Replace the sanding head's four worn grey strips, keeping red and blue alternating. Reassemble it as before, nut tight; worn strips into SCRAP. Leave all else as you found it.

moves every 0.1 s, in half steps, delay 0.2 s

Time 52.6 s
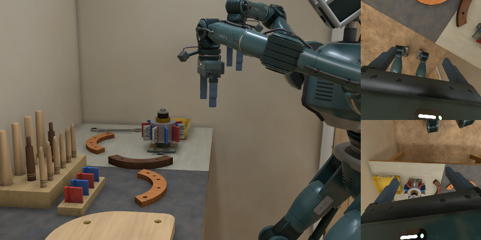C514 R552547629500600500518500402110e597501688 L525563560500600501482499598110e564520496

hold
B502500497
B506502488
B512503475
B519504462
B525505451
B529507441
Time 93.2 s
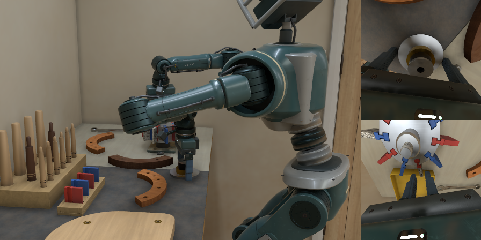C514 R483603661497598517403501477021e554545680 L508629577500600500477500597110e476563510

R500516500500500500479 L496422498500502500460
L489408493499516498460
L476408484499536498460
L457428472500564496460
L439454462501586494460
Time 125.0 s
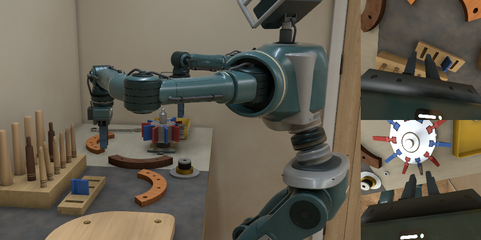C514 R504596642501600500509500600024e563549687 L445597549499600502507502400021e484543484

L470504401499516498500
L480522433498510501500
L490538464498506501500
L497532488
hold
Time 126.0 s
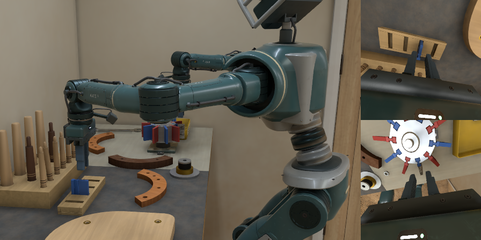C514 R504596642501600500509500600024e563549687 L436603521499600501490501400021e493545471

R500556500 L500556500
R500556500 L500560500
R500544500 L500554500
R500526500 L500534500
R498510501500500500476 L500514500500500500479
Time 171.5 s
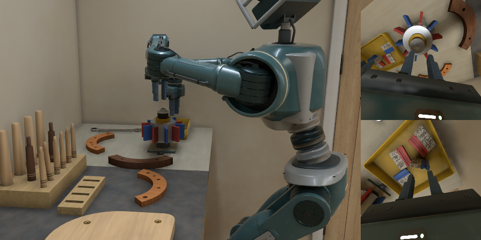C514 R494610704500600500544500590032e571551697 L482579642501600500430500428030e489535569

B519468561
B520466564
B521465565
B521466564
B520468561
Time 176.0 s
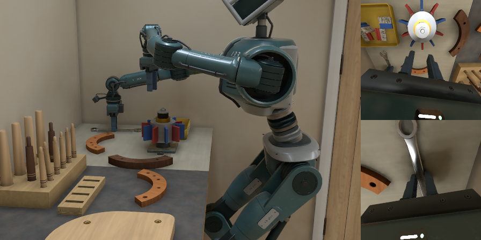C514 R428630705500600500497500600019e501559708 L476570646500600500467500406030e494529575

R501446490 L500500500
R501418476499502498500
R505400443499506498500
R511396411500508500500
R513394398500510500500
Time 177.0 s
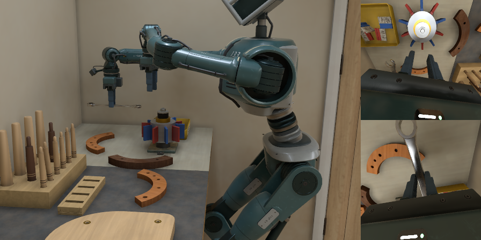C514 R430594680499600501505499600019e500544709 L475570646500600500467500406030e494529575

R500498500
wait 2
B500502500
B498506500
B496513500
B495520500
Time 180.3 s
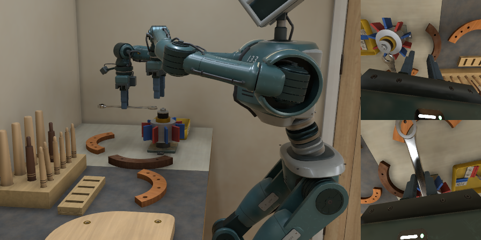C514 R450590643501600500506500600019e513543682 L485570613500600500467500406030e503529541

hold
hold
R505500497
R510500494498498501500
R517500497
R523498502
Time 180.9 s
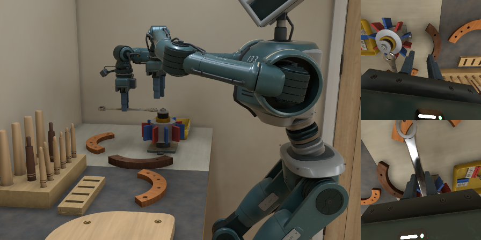C514 R450591642501600500506500600019e513543682 L485570613500600500467500406030e503529541

R528498507
R529498506
R526500505
R519498505
R514500503501500497500
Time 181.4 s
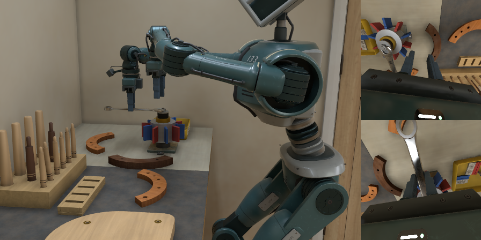C514 R457591643500600500505500600019e517544686 L485570613500600500467500406030e503529541

hold
hold
hold
R499498506500506500500
R501498513500514500500
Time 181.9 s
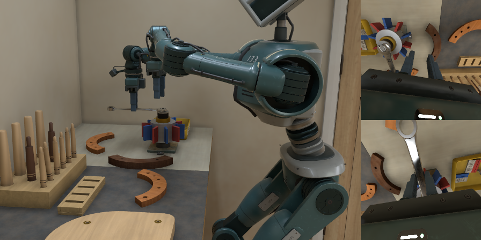C514 R459591643501600500505500600019e519544688 L485571613500600500467500406030e503529541

R503498528500530500500
R507500542500544500500
R513500548499550498500
R518500548499552498500
R522498547502552499500
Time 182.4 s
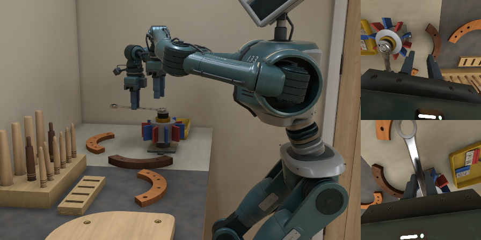C514 R459591650501600499530500595019e521544691 L485570613500600500467500406030e503529541

R527498544502552499500
R531500542502552499500
R534500540500552500500
R539500537500552500500
R540500531500552500500
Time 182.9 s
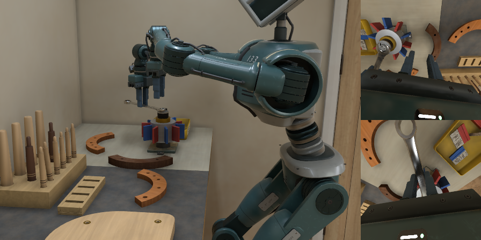C514 R466591662500600499570500571019e530544698 L484571613500600500467500406030e503529541

R545500527501552497500
R548500525501552497500
R550498521501552497500
R550498516501552497500
R548498510501548497500
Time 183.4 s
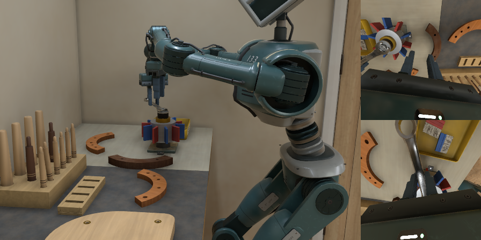C514 R477591669500600499595500531019e541545705 L484571613500600500467500406030e503529541

R546498507499542498500
R533498503499530498500
R520498502501516497500
hold
hold
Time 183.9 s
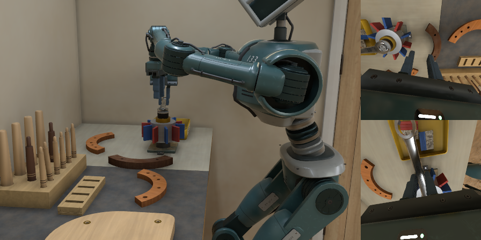C514 R486591671499600499600501497019e551544709 L484571613500600500467500406030e503529541

hold
R498498501501494497500
R490498504501486497500
R487498513
R489500521
R490498530
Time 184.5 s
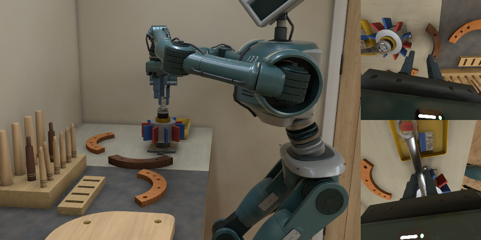C514 R485591672501600500600499500019e551544709 L485570613500600500467500406030e503529541

R489492535
R491466524500496500500e501488502
R491442508500492500500e491482496 Le500500500
R469448500499470503500
R443474500500444500500
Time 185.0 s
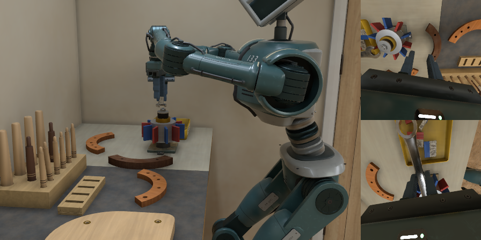C514 R483587679501600500600499503019e551543709 L485570613500600500467500406030e503529541

R416500500500416500500
R398520499500398500500
R393548502499390503500
R393574502499390503500
R398592502501394502500
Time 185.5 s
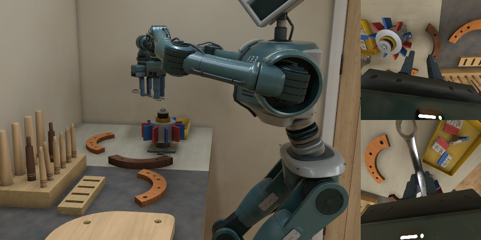C514 R464584679501600499576499565019e536542702 L485570613500600500467500406030e503529541

R402596501501400502500
R426582501502424503500
R453562501500452504500
R478536502501476502500
hold
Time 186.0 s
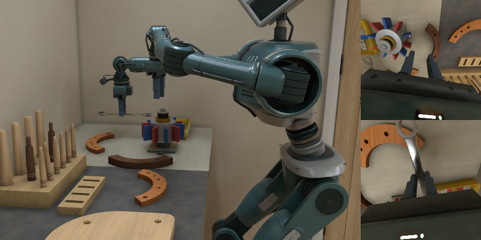C514 R440606679501600500503500600019e516549685 L484571613500600500467500406030e503529541

R498502501
hold
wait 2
B500499500
B501495500
B503488500
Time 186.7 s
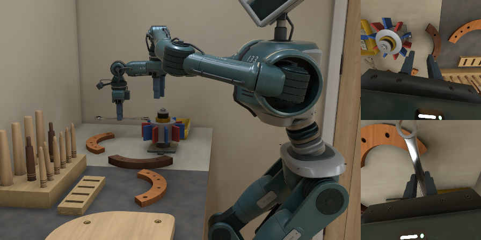C514 R438610679501600500496500600019e513551681 L485570613500600500467500406030e503529541

B505481500
B506475500
B507471501
B507467501
B508465501
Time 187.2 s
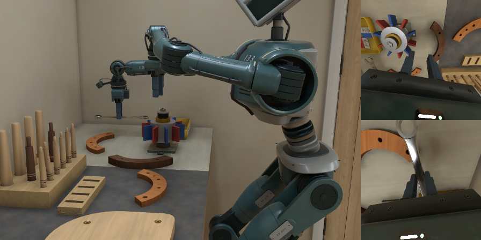C514 R437610686501600500497500600019e511551688 L483570620500600500467500406030e501529548

B508465500
B508467500
B507470500
B506474501
B504479501
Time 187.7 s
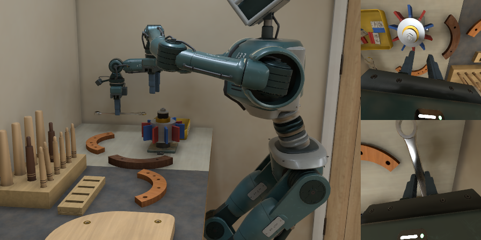C514 R432610704501600500496500600019e507551706 L478571638500600500467500406030e497529566

B503485500
B502492500
hold
hold
hold
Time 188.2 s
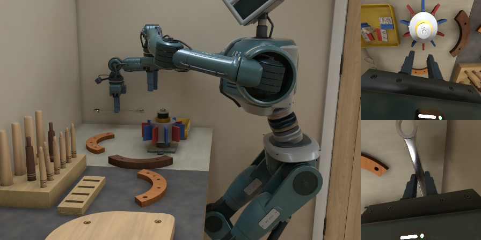C514 R430610714501600500496500600019e504551716 L476571648500600500467500406030e494529576

hold
hold
R496508470 L483496496500500500540
R489522444 L461494494500500500540
R490552450500500500500 L431496491500500500540
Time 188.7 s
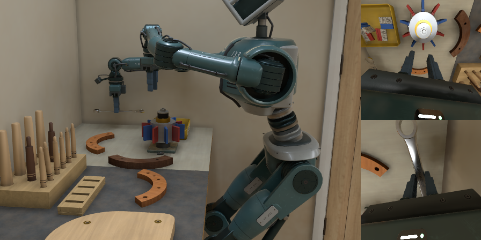C514 R430610713501600500496500600019e504551716 L476570647500600500467500406032e494529576

R495576477 L414500487500500500540
R499582494 L434500491500500500540
R499570498 L466500495500500500540
R500542500 L489500497499500503538
R500518500500500500521 L497500499
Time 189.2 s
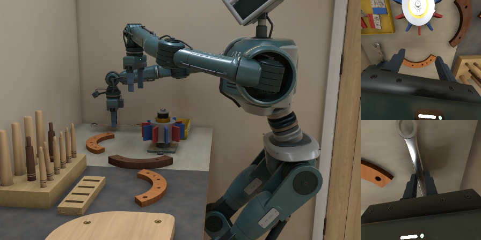C514 R428626705501600500497500600019e502557710 L459570645501600500467500406077e496529580

R500502500
hold
hold
hold
hold
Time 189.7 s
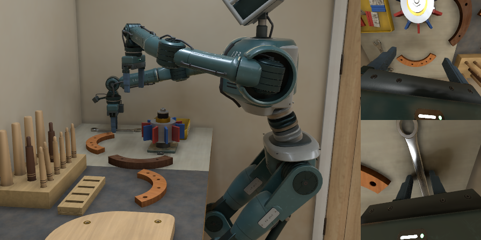C514 R428630705500600500496500600040e501560708 L459570645500600500467500406110e496529581

R500500500500500500540
R500492500500500500540
R500476500500500500540
R500446500500500500540
R499422498500500500540
R500422500500500500540
R502438499500500500533
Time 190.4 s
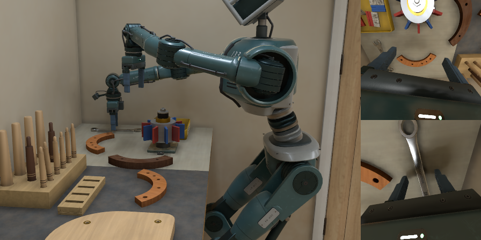C514 R428625705500600500496500600067e502557710 L459570645500600500467500406110e496529581

R500466500
R500488500
hold
R500500500
hold
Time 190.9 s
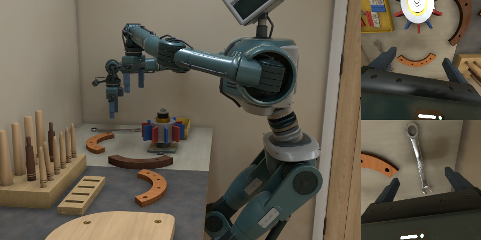C514 R428611705500600500497500600109e502552713 L459570645500600500467500406110e496529581

hold
hold
hold
hold
hold
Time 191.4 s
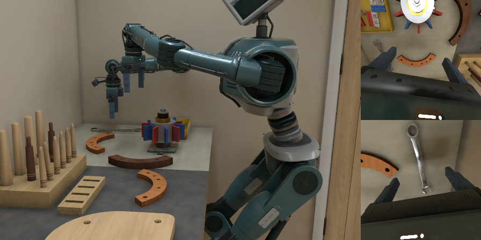C514 R428611705500600500496500600109e502552713 L459570645500600500467500406110e496529581

hold
hold
hold
hold
hold
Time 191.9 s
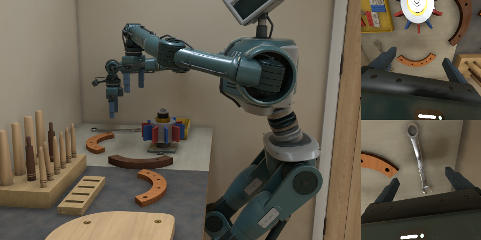C514 R428611705500600500496500600109e502552713 L459570645500600500467500406110e496529581

done
